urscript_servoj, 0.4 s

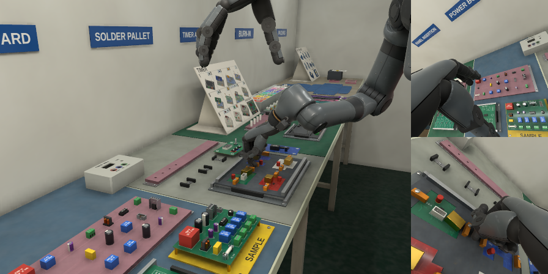R joints -3 33 -37 118 -13 -86 73, 457 -222 33, -3 -6 -100, 86 -50 0, 0, tips 43 82 86, 24 48 120, 6 36 73, -12 33 68. L joints 54 64 -37 132 57 -95 68, 534 144 362, 0 0 -100, -100 0 0, 96, tips 17 13 122, 29 -106 123, 6 -107 125, -18 -107 121. Torso joints 709. Base. Camera 577 711 401, 3 -95 -30, -100 -3 -1
servoj([-0.0570, 0.5738, -0.6515, 2.0525, -0.2265, -1.5008, 1.2745]) # right
rq_move(255) # right
set_thumb([0.043, 0.082, 0.086]) # right
set_index([0.024, 0.048, 0.120]) # right
set_middle([0.006, 0.036, 0.073]) # right
set_ring([-0.012, 0.033, 0.068]) # right
servoj([0.9430, 1.1212, -0.6416, 2.3014, 0.9952, -1.6620, 1.1826]) # left
rq_move(0) # left
set_thumb([0.017, 0.013, 0.122]) # left
set_index([0.029, -0.106, 0.123]) # left
set_middle([0.006, -0.107, 0.125]) # left
set_ring([-0.018, -0.107, 0.121]) # left
set_torso([0.709])
set_base([0.000, 0.000, 0.0000])

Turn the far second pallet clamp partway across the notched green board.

servoj([-0.0034, 0.5398, -0.6948, 2.0119, -0.2366, -1.5303, 1.2979]) # right
set_thumb([0.042, 0.082, 0.085]) # right
set_index([0.024, 0.049, 0.120]) # right
set_ring([-0.013, 0.033, 0.068]) # right
servoj([0.9409, 1.1234, -0.6387, 2.2989, 0.9973, -1.6589, 1.1789]) # left
set_base([0.000, 0.000, -0.0001])
